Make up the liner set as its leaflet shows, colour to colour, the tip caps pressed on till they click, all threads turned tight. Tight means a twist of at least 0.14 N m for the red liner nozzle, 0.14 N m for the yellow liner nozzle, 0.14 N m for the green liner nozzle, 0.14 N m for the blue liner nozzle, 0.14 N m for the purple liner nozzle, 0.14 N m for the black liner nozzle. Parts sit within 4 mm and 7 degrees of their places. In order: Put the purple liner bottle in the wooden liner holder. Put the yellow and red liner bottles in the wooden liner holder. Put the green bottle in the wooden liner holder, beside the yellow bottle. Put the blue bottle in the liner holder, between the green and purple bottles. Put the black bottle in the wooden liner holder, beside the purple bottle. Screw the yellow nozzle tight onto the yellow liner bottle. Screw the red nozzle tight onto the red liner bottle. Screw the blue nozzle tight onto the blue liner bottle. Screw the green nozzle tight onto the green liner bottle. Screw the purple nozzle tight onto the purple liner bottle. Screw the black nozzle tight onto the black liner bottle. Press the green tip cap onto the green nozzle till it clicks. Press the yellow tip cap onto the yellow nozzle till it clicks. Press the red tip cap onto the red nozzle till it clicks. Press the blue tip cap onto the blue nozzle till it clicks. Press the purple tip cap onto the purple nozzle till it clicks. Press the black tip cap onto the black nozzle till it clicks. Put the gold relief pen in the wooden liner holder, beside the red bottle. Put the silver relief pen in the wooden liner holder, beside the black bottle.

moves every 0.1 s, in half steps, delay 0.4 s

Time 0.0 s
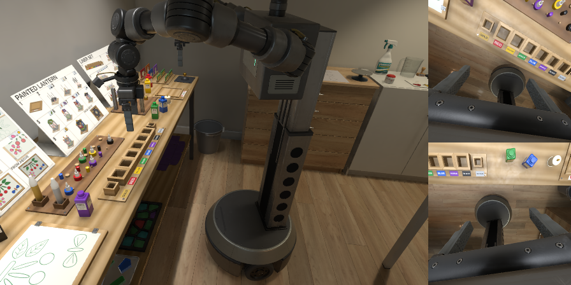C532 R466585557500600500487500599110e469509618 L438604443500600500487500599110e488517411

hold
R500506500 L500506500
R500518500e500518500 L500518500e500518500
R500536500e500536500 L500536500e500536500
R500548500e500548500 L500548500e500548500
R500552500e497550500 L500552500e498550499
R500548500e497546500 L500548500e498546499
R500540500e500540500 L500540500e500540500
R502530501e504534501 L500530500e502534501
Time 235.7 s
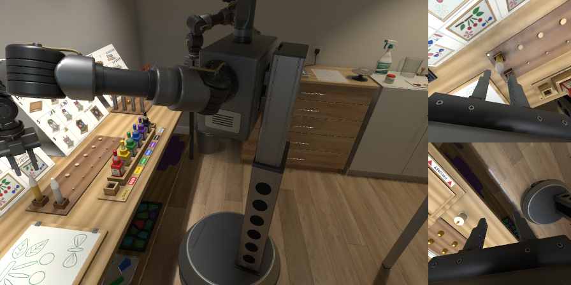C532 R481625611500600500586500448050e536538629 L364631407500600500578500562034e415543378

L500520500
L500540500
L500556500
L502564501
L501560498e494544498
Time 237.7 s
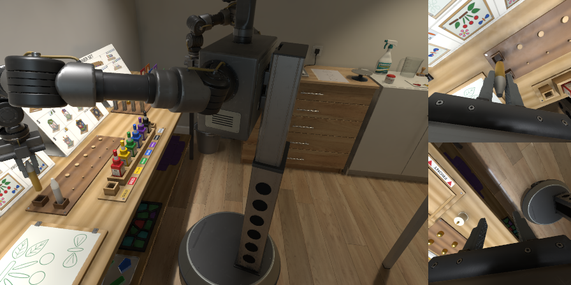C532 R481625611500600500586500448050e536538629 L368630408499600500578500562020e417544374

L616544534
L613558532
L614562533
L610560532
L580554526
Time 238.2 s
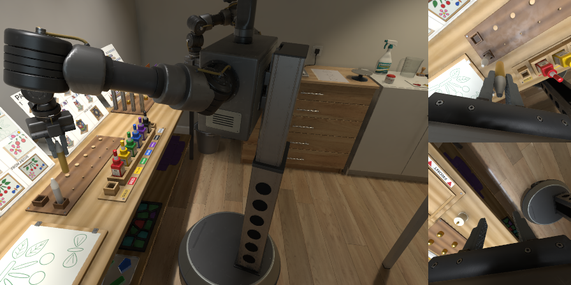C532 R481625611500600500586500448050e536538629 L395623416499600499578501562020e424536366

L544546514
L518528506
hold
hold
hold
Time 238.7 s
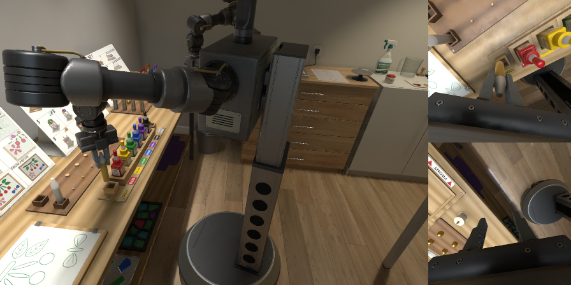C532 R481625612500600500586500448050e536538629 L417637423500600500578501562020e421543368

L502508501
L500518500
L500530500
L501536498
L501536498
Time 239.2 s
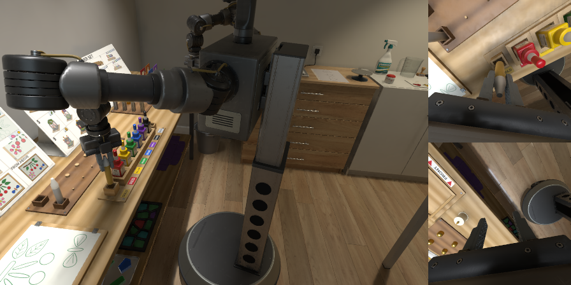C532 R481625611500600500586500448050e536538629 L418639423500600500578500562020e420545368

L502532501
L500518500
L500506500
hold
hold
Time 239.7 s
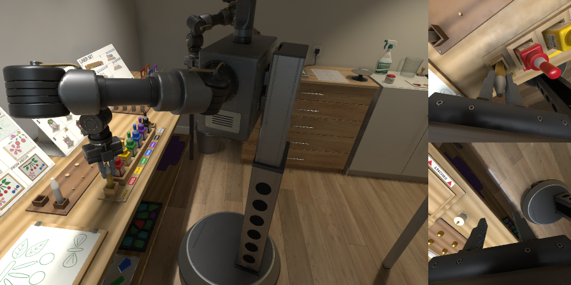C532 R481625611500600500586500448050e536538629 L418648423500600500578500562020e418550369

L500500500500500500515
hold
hold
hold
hold
hold
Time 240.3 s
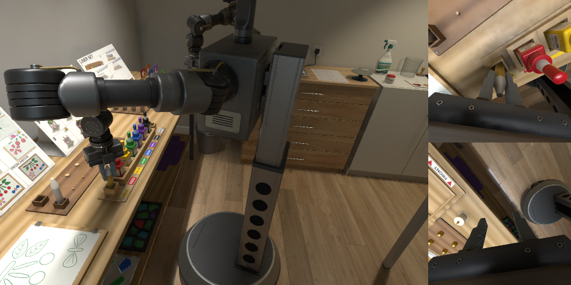C532 R481625611500600500586500448050e536538629 L418649423500600500578500562020e418551369

L500486500
L501464498
L495438496e515456489
L487420493
L461430479
L420458460
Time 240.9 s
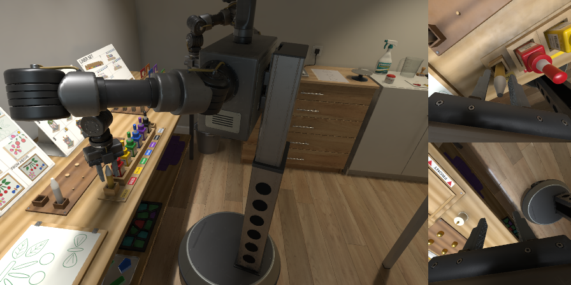C532 R481625611500600500586500448050e536538629 L418647423500600500578500562035e419549369

L391484446
L378498440e505504489
L386502443e496500505
L405500454
L436500469
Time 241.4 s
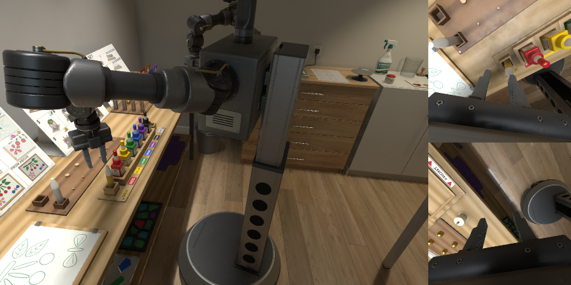C532 R481625612500600500586500448050e536538629 L406631417500600500578500562035e425542362

L471500486
hold
hold
hold
L500520500
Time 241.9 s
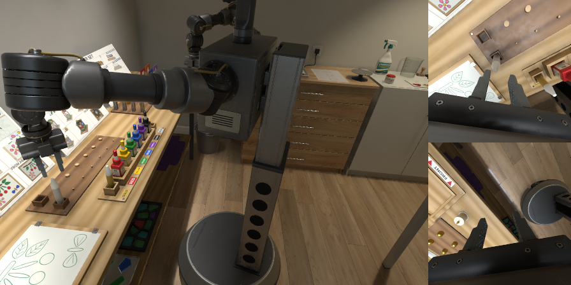C532 R481625612500600500586500448050e536538629 L382631405501600500578499562035e423543364

L500540500
L500556497
L498564499
L501560498
L502546501502500501474e494532501
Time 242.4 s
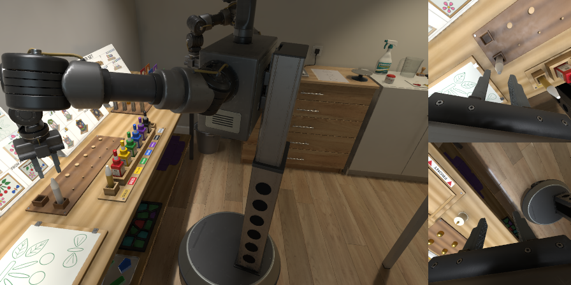C532 R481625611500600500586500448050e536538629 L382634405500600500578500562035e422545365

L500526500e499526494
hold
hold
hold
hold
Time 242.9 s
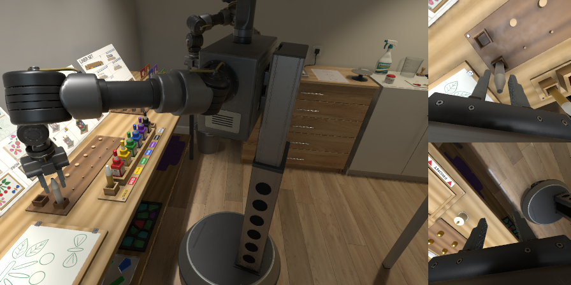C532 R481625611500600500586500448050e536538629 L382648405500600500578500562035e420553365

L502498501
L502484501
L500466500
L500450500
L504438508
L513436537
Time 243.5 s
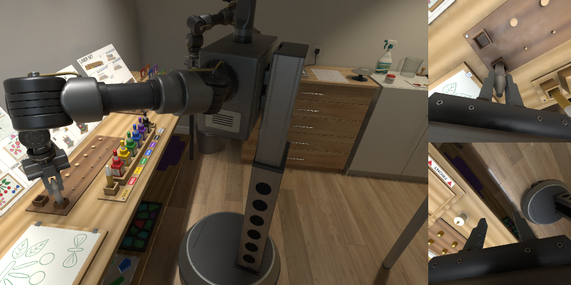C532 R481625611500600500586500448050e536538629 L382648405500600500578500562020e421553365

L524440566e488460533
L536450597e476460557
L545464616e472454573
L547470627e469454588
L548472625e471464592
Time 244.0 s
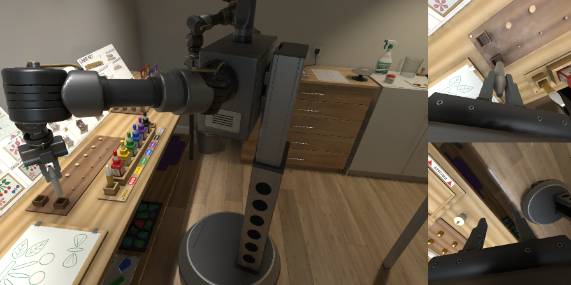C532 R481625611500600500586500448050e536538629 L384634410499600501578500562020e421545367

L548472625e473472599
L548472625e478474602
L547472627e485472610
L546472624
L547470627
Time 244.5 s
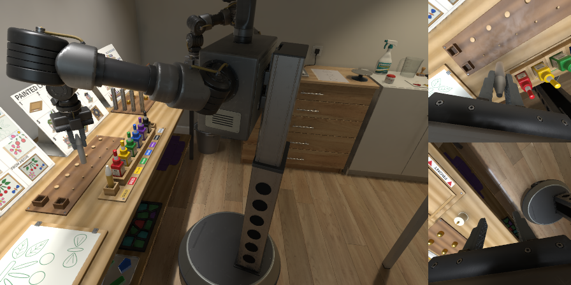C532 R481625611500600500586500448050e536538629 L396624441499600500578501562020e413534389

L548472625
L548472625e518472619
L548470625e534458623
L546474624e540468620
L548478625e541488618
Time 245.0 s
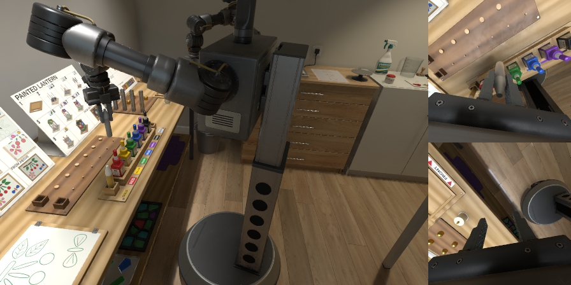C532 R481625611500600500586500448050e536538629 L408617475500600500578500562020e412528420

L548488625e545502619
L544502623e551512618
L541536611
L535572592
L524602566
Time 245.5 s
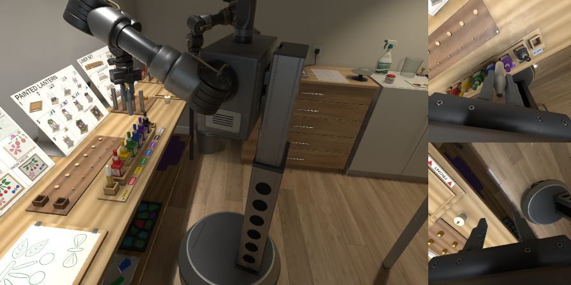C532 R481625612500600500586500448050e536538629 L421610509500600500578500562020e422522453

L515612548
L507594525
L501566508
L500534500
L500510497
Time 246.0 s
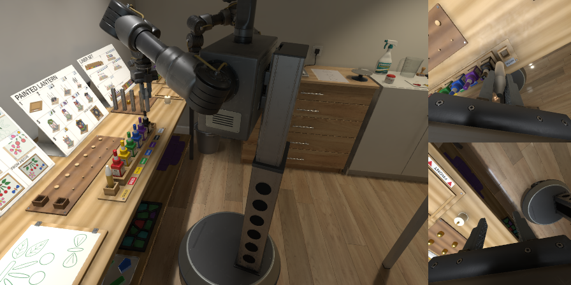C532 R481625612500600500586500448050e536538629 L431627534500600500578500562020e431539477

hold
hold
hold
hold
L498506499
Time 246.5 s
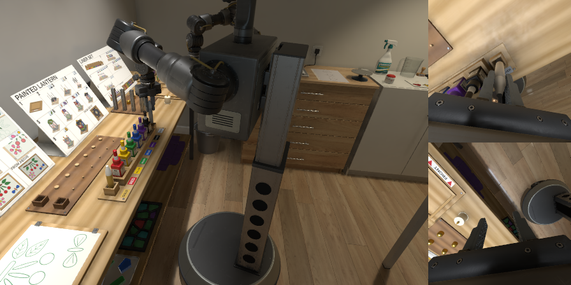C532 R481625611500600500586500448050e536538629 L431639536500600500578500562020e430545479

L498516499
L500528500
L500536500e493542503
L500538500
L498534499
L501520498
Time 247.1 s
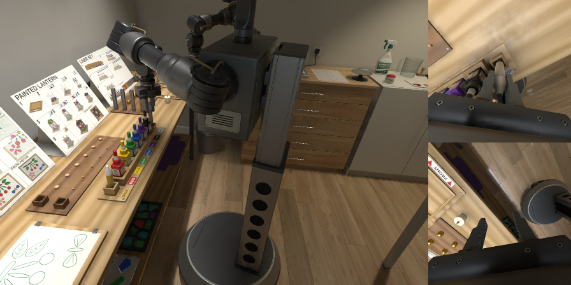C532 R481625611500600500586500448050e536538629 L431642536500600500578500562020e430548479

hold
hold
hold
L498500499498500499515
hold
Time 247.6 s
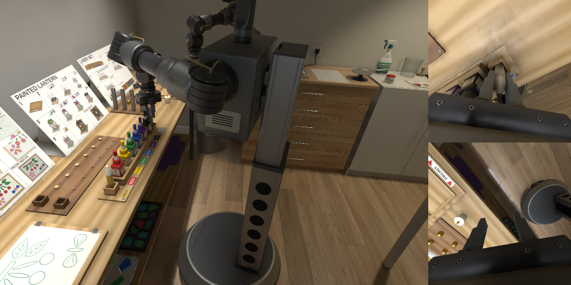C532 R481625611500600500586500448050e536538629 L431649536500600500578500562020e429555479

hold
hold
L500496500
L500478500
L500456500
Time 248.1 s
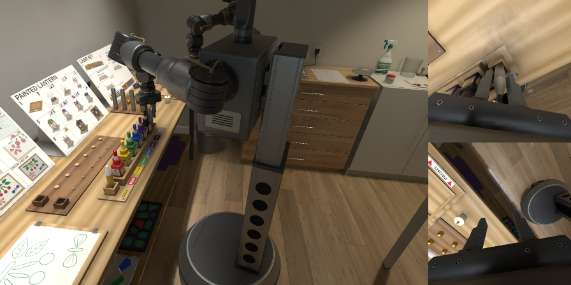C532 R481625611500600500586500448050e536538629 L431649536500600500578500562035e429555480

L499432494
L498420482
L487426446500502500500e471440445
L478450410e451450413
L473470387500502500500e443464395
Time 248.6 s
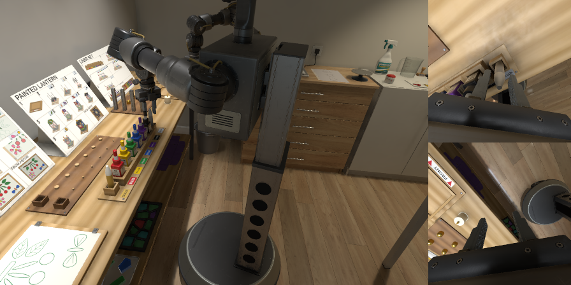C532 R481625612500600500586500448050e536538629 L431640536500600500578500562035e429549478

L472486379
L471492376498502499500
L473494377498502499500
L472494379498504499500e468488381
L471494376e476488376
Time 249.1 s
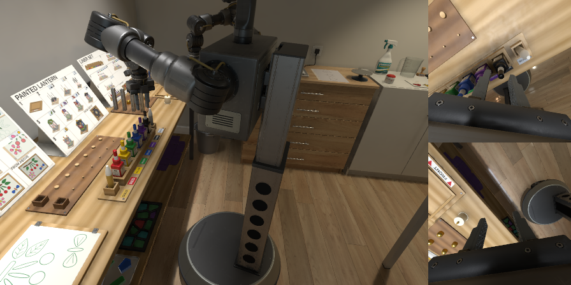C532 R481625611500600500586500448050e536538629 L426628513499600500579500561035e417538456

L473494377e485492381
L472494379498502499500e495490380
L476494396e506476399
L483496421e511476427
L492496457
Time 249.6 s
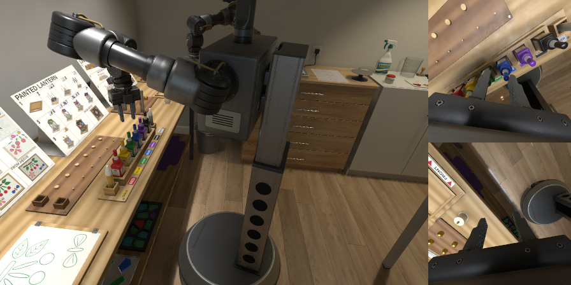C532 R481625611500600500586500448050e536538629 L419626484500600500581500559035e410536431

hold
hold
hold
hold
hold
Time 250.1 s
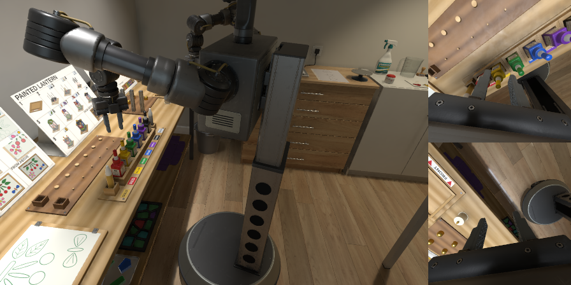C532 R481625611500600500586500448050e536538629 L414625463500600500581500558035e411532407

hold
hold
hold
hold
hold
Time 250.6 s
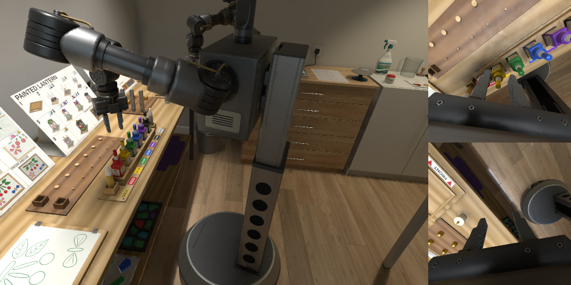C532 R481625611500600500586500448050e536538629 L414625463500600500581500559035e411532407

hold
hold
hold
hold
hold
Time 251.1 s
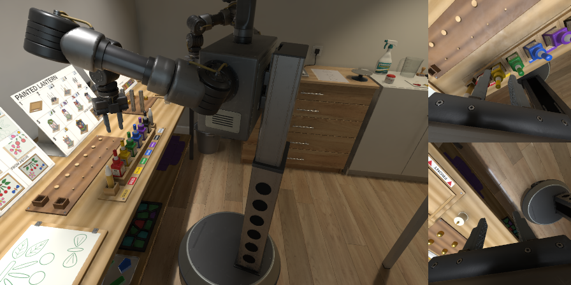C532 R481625611500600500586500448050e536538629 L414625463500600500581500559035e411532407

hold
hold
hold
hold
hold
